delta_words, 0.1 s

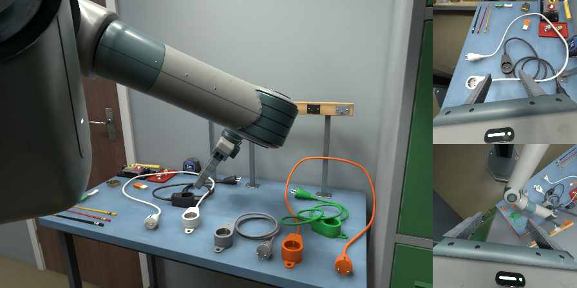R 163 -143 589, 0 100 0, -36 0 93, 128. L -67 395 951, -58 81 9, 15 0 99, 78. Camera 494, -1 28 96, 100 5 0

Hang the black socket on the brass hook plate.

R right 0 tipaway 0 L left 6 down 8 away 2 close 12
